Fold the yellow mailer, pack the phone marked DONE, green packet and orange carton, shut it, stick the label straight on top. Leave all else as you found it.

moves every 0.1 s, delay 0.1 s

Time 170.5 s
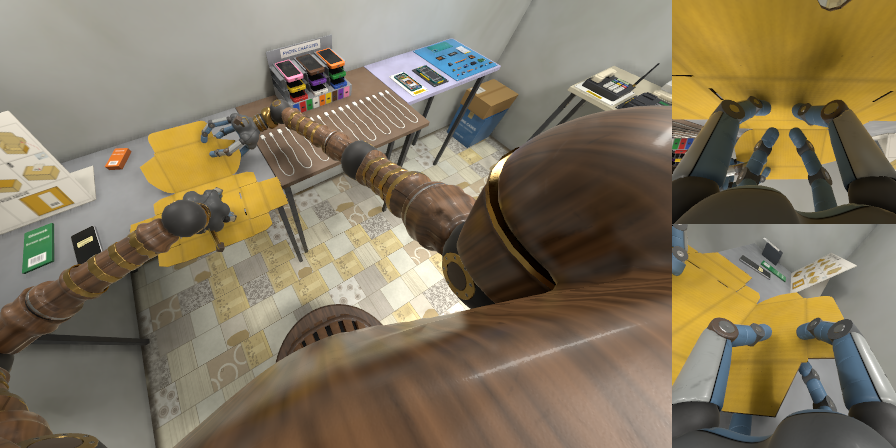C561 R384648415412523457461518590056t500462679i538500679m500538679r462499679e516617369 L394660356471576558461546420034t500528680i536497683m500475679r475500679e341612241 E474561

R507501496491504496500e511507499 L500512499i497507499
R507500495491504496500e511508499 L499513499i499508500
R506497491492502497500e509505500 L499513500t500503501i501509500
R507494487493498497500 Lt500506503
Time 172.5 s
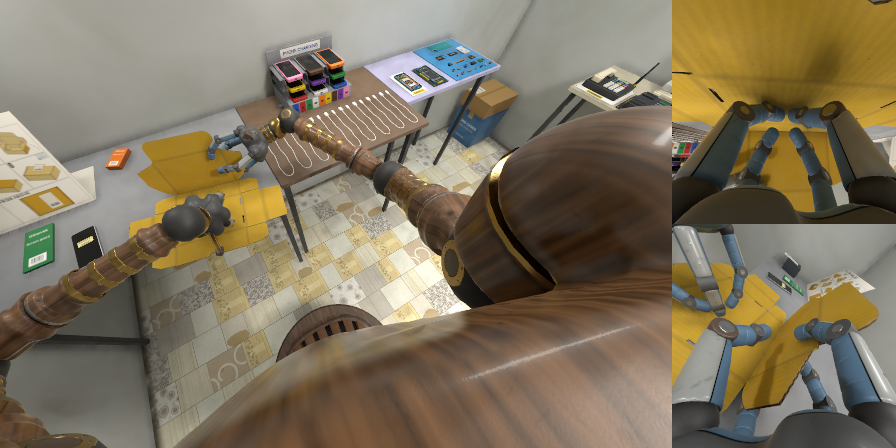C561 R396646394416525452454513588056t500462679i535499678m500538679r465515677e538631365 L395663354472577558459545420027t500522677i518507676m500475679r475500679e341612240 E474561

Ri503509501r486457502 Li527500510
R498503496498501499500i504509500r486455501 Lt500522509i528500510
R498503502502504501500r485453501 Li530499510
R499504507504505502500i505508500r485454500 Li531498511
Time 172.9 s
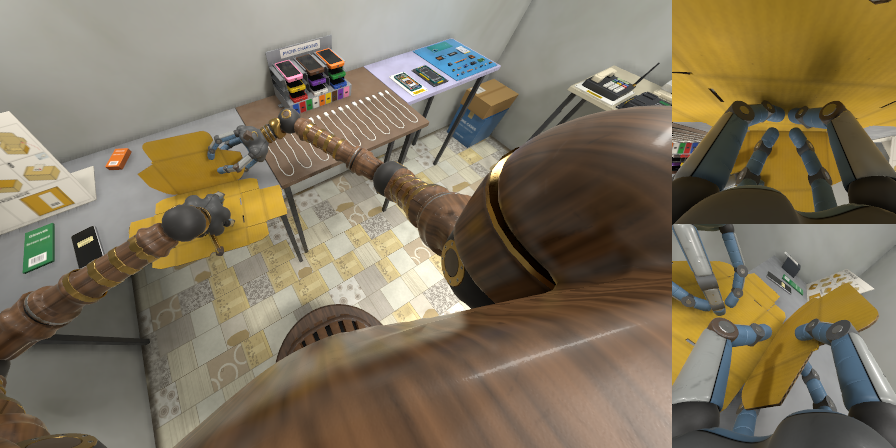C561 R396646395415525454455511589056t500462679i535500679m500538679r464513677e539631365 L395663355472577558459545421027t500522677i519507676m500475679r475500679e341612240 E474561

R500504510504505502500i505508501 Lt500523508i532497510
R500504511504505502500 L499512503501499500500t500523508i532496510
R501504511503505502500i504509501 Li533495510
R501504511502504502500i503509500r490472497e501501499 Li532496509
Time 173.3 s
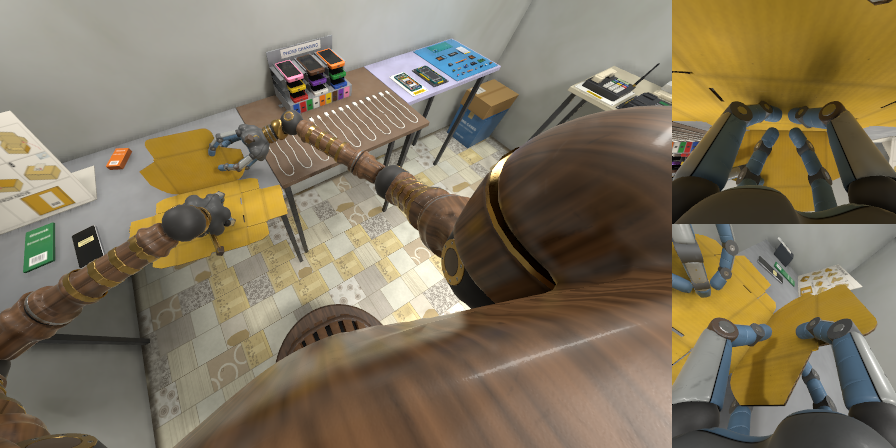C561 R395647401411525463461498592056t500462679i538499679m500538679r459492680e540634363 L395663355472577558459545421027t500522678i522502677m500475679r475500679e341613241 E474561

R500503511502504501500r495479497 Li531498509
R500503512502503500500i499505499r499486498
R499504511501502500500i497503499r503495498
R499502508500502500500i497502499r506502499 Li529502508
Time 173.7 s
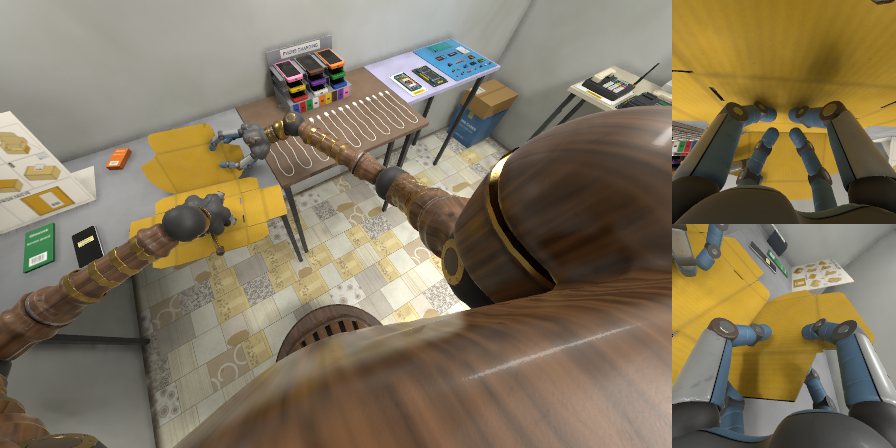C561 R394648406408525469466492594056t500462679i542507680m500538679r450471679e540634363 L395663355472576558459546421028t500523678i525497679m500475679r475500679e341613241 E474561

R500501503500501500500i497494500r509517500
Ri498492500r509523501 Li529503509
Rr507521501 Li528504509
hold
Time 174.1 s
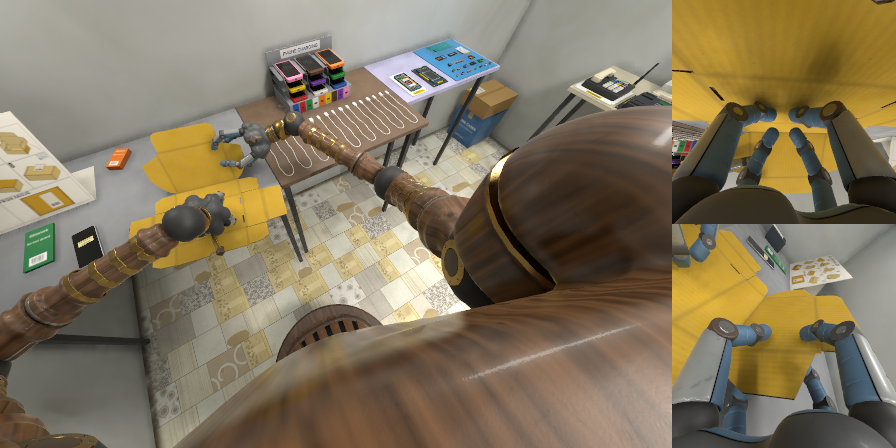C561 R394649408408524470467491594056t500462679i539503679m500538679r458485679e540634363 L395663355472576558460546421028t500523678i526497679m500475679r475500679e341613241 E474561

Rr502508500 Li528504508
R499500501 Li528504508
Li528505508
hold
